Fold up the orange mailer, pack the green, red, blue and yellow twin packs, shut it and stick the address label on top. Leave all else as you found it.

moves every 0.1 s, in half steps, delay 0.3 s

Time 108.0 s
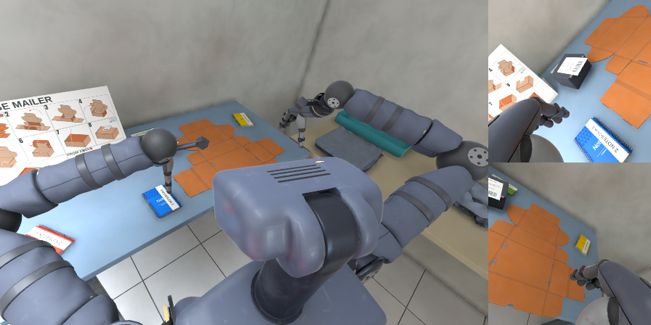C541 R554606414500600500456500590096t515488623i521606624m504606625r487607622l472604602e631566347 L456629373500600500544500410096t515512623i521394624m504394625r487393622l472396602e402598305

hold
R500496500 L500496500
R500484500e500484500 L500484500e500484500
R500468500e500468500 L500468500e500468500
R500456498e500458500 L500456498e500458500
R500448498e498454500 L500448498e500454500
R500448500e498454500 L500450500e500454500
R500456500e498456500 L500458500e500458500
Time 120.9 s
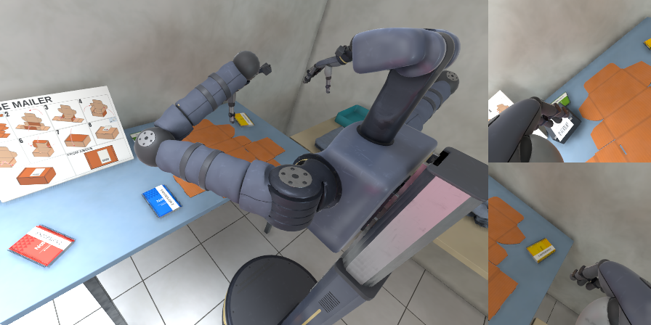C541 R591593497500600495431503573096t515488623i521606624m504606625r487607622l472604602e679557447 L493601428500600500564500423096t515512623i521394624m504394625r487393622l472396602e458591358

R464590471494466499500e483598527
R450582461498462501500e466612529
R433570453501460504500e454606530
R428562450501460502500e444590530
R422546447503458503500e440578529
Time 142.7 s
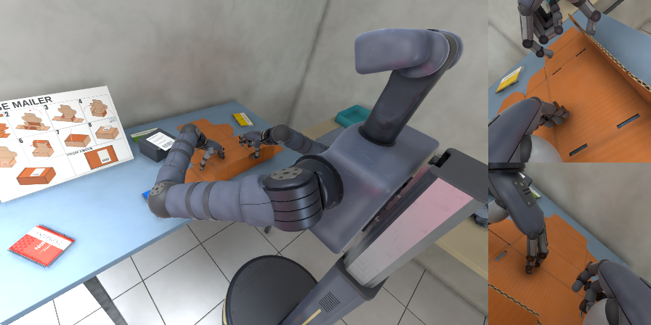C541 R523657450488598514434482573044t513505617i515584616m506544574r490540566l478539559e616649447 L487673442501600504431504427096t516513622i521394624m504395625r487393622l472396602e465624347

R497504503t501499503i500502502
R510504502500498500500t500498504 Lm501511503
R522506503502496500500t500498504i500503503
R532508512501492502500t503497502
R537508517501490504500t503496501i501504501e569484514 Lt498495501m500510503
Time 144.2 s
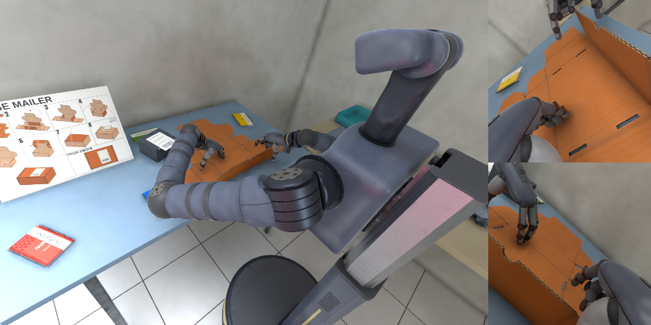C541 R545660457477596518424471558061t515495625i515599625m506544574r490540566l478539559e652637450 L487672442501600504432504427096t515513622i521394624m504395626r487393622l472396602e465624347

R506508518501496502500
R503508513 Lm501507502
R498504510500498500500
Ri500504499 Lm500506502
Lm500506503
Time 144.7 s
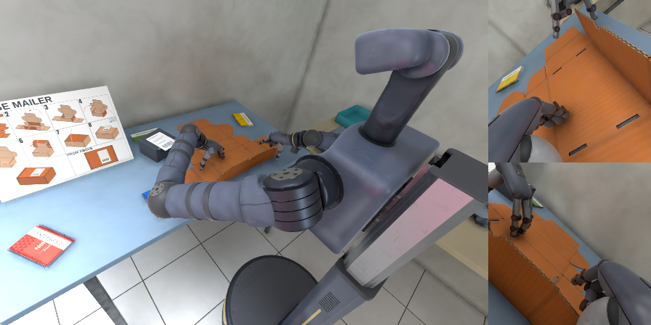C541 R549662463472594519421466551066t515491624i515600626m506544574r490540566l478539559e662630450 L487672442501600504432503427096t515513622i521394624m504395625r487393622l472396602e465624347

R497504503
Lm501505503
hold
hold
Lt497495500
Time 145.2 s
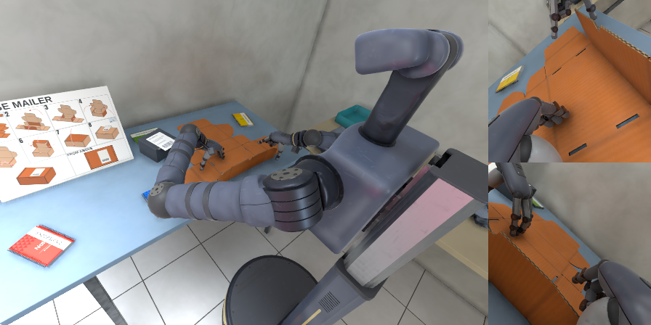C541 R549662463471594519421466551068t515490623i515603625m506544574r490540566l478539559e663629451 L487672442501600504432503427096t515512622i521394624m504395625r487393622l472396602e465624347

Lm500505502
hold
Lm500505502
hold
hold
hold
Lt496496501
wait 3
Lm501504502
Lt497495501
hold
Lm501503502
hold
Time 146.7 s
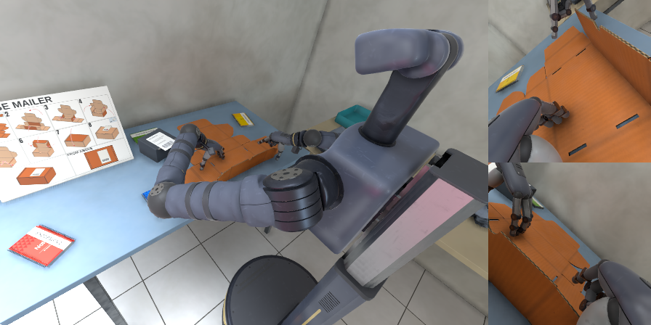C541 R549662463471594519421465551068t515490623i515603625m506544574r490540566l478539559e663629451 L487673442501600503432503427096t515512622i521394624m504394625r487393622l472396602e465624347

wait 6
Lm500503503
hold
hold
Lm501502502
hold
hold
hold
hold
R491508512500498502500
R486512523501496502500t501507501i500496501 Lm500502501
R478518532499486498500i500495501
R469520534496476493500t500508501i500492501
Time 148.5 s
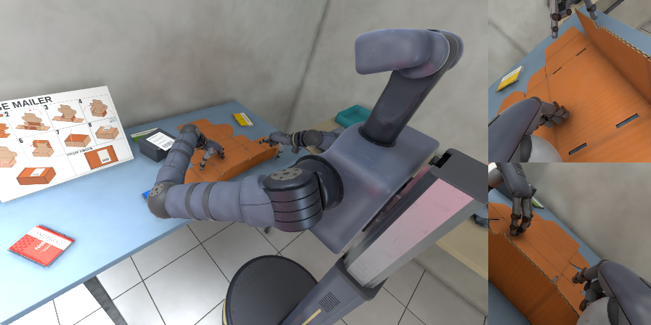C541 R549663463471594519421465550068t515490623i515603625m506544574r490540566l478539559e663629451 L487672442501600504432503427096t515512622i521394624m504394626r487393622l472396602e465624347

R462516530495466488500t500506500i500495500
R460512521495458485500t499500500i500496500
R460508511499452485500i500497500
R462508503503448486500t499506500
R464508496505448489500t500522501i501485501m500500498r500500498l501500499
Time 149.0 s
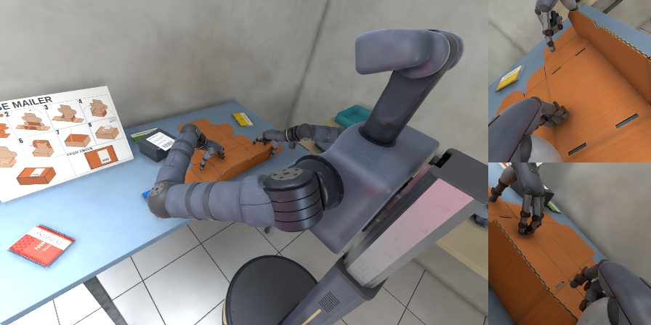C541 R542666469473596511410471533055t516499624i515594626m506544574r490540566l478539559e658625457 L487673442501600503432503427096t515512622i521394624m504394625r487393622l472396602e465624347

R463508489502448490500t501536498i502470498m500500497r500500497l501500497 Lm501502502
R465506483502446492500t502542494i503462494m500500497
R464504479501446494500t501526495i502479496m500500497r500500497l501500497
R464504477499446496500t501517494i500495498m500500497r500500497
R463504475495448497500t501512496i499508502m500500497r500500497l500500498 Lm501501502
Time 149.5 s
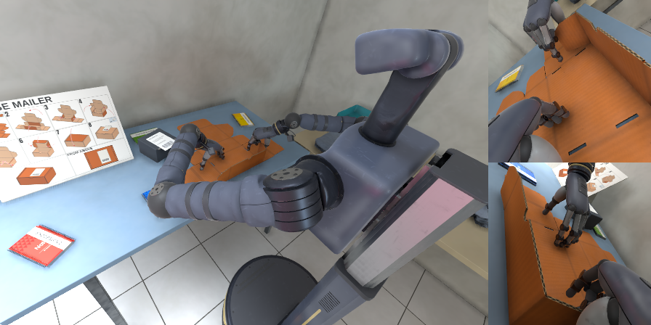C541 R534668467481598503403482487023t516519625i517570625m506544572r490540564l479539557e646617467 L487673442501600503432503427096t515512622i521394624m504394625r487393622l472396602e465624347

R466502469487456493500t501509497i499510503m500500497r500500497l500500498
R470502464482462488500t500507498i499510502m500500497r500500497l500500498e431504506
R474506461481466485500t500498500i499507501m500500497l500501498
R478506462481468483500t500497500m500500497r499501498
R487506460481478483500t500497500i500503500l500501499
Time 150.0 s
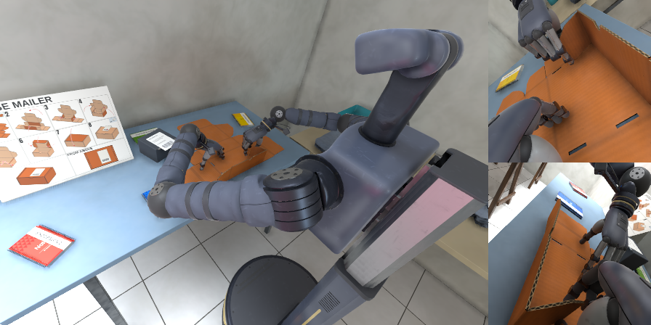C541 R526668459489599492418486445012t517528622i517564625m506546568r491540560l479539554e630619470 L487673442501600503432503427096t515512622i521394624m504394625r487393622l472396602e465624347

R495506462481488483500m500500498r500501499l500501499 Lm500501503
R500508467485492486500t500499500i500502500m500499498r500501499l500501499
R500508473488494489500t500499500r500501499l500501499
R498506481490498491500i499502500r500501499l500501499
R498506489494498492500t500499500r500501499
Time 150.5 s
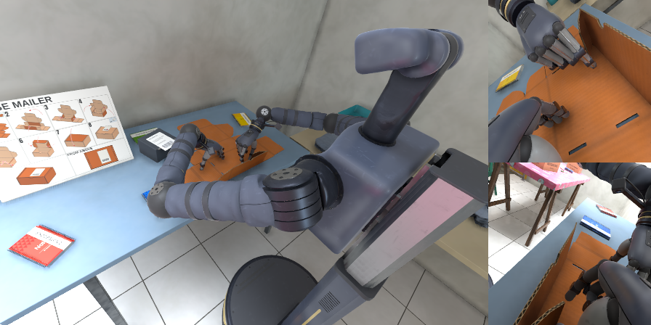C541 R524668447506597475429487431020t516523622i517571625m506546564r490541557l478541552e614620470 L487672442501600503432503427096t515511622i521394624m504394625r487393622l472396602e465624347

Lm500501501
R498504501
Ri500501501
hold
hold
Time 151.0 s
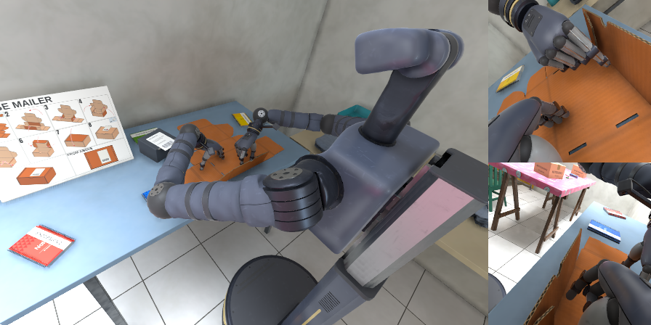C541 R525669442513595470430487430023t515521622i516573625m506545563r490542556l478542551e611621469 L487672442501600504432503427096t515511622i521394624m504394626r487393622l472396602e465624346

Ri501499499
Rt502501500i501498499 Lm500501501
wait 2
Ri500501500
Rt501500500
R496504507500502502500
R498500524508506510500i499501501
R501496546517512516500 Lm500501502
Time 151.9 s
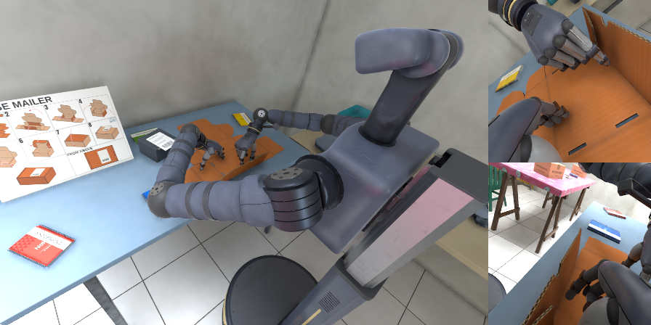C541 R525669442513595470430487430022t515521622i516572625m506545563r490542556l478542551e611621469 L487673442501600503432503427096t515512622i521394624m504394625r487393622l472396602e465624347

R505494555520514519500t501499500i500501500
R506488553519512517500t501500501i500499500
R494452535512506511500t501501500i500498499e521472513
R483414519t501505499i501495499e498458518
R491400522t502517496i502484496l500500501e496456518
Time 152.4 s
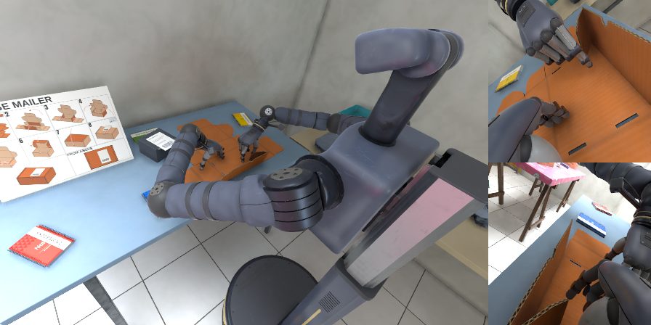C541 R525667451499598481426487434023t515521622i516574625m506545563r490542556l478542551e618620470 L487673442501600503432503427096t515512622i521394624m504394625r487393622l472396602e465624347

R507410541500500500500t503523494i503477494e505458515
R522446573501500504500e518470510
R532486600503498507500t498471500i497527495m500498511r500498510l501497508
R535512611503498507500t497472494i497525487 Lm501501502
R529524610504498509500t498480488i498518487
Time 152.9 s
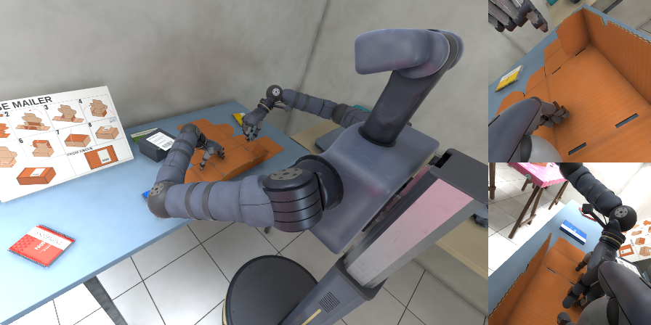C541 R526645460494599486426486435000t518540618i518554621m506545563r490542556l478542551e621610474 L487672442501600503432503427096t515511622i521394624m504393625r487393622l472396602e465624347

R506540602508498510500t500500488i500499492m500501503
R481556596510500511500t500502494i500499498
R460570583512502511500t500502498i500497500
R451578568512504509500t501506498i501495498m500500499
R460578548511502507500t501513497i502488496m500500497r500500497l500501498e445516489
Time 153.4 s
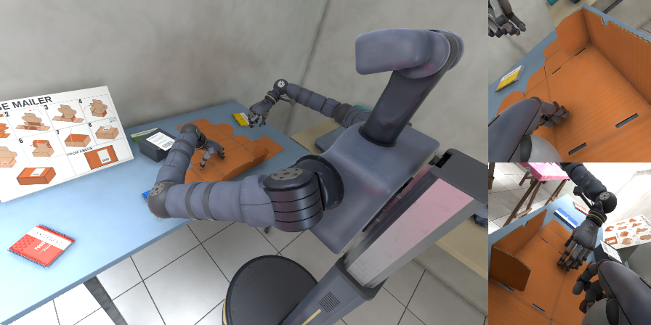C541 R532649488485598490428483433027t516517608i516574608m506543574r490540566l479539559e623610475 L487672442501600503432503427096t515512622i521394624m504394625r487393622l472396602e465624347

R475574529507502504500t500502500i500498500m500499500r499500500l501500500e460516488
R486560515i499504502m500500501r500500501l500500501e476516490
R492546506i499507502
R495526503
R495510503500500500500
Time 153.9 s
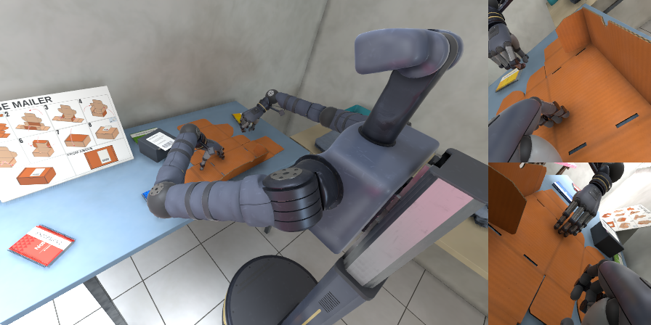C541 R523668501478598498428483433015t517525605i517568606m506543573r490540565l479539559e608615472 L487672442501600503432503427096t515512622i521394624m504394625r487393622l472396602e465624347

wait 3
R497506505
hold
Lt498496500
hold
Lt498496501m500501503
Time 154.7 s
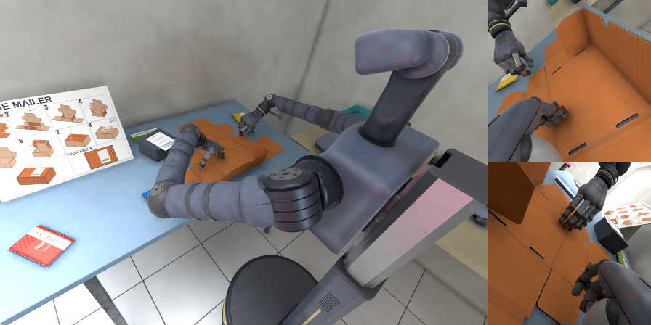C541 R523672501478598499428483433022t516521606i517573607m506544574r490540566l478539560e606617471 L487672442501600503432503427096t515512622i521394624m504394625r487393622l472396602e465624347

hold
hold
Lt497496501m500501502
hold
Lm500500501
hold
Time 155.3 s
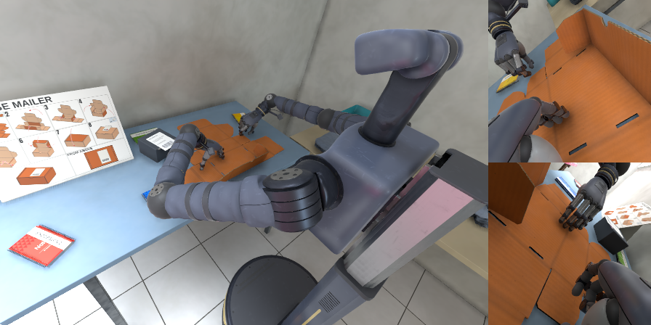C541 R523672501478598499428483433022t516521606i517573607m506544574r490540566l478539560e606617471 L487672442501600504432504427096t515512622i521394624m504394626r487393622l472396602e465624346

R497512503
R497522503 Lm500500501
R495528503
R493524503
R490516500 Lm500500501
R488510497
R487506495
R487506495
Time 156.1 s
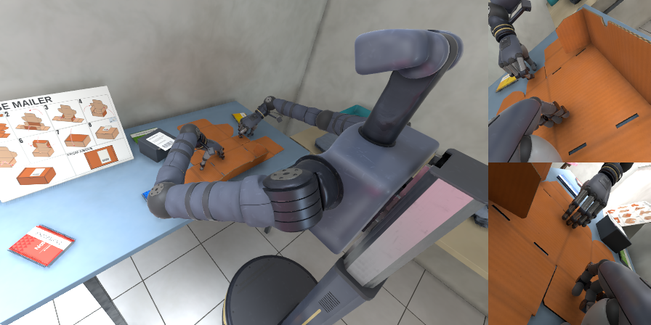C541 R522676501478598499428483433022t516521606i517573607m506544574r490540566l478539560e605618470 L487672442501600503432503427096t515512623i521394624m504394625r487393622l472396602e465624347

R488504497 L501540496
R488500497 L500540498t498495501
R490494498
R488488497
R487482495 L501540496t497495500
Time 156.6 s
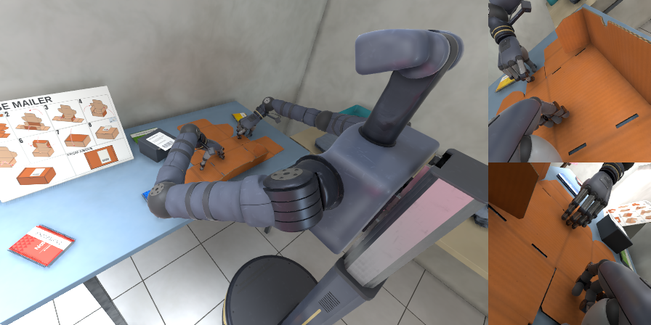C541 R521676499478598499428483433023t516520607i517573607m506544574r490540566l478539560e604619469 L487673442501600503432503427096t515512622i521394624m504394625r487393622l472396602e465624347

R485478492t500503498
R483476492 Lm500498501
R480476489 Lt497495501m500498502
R479478487t500505498
R477480484
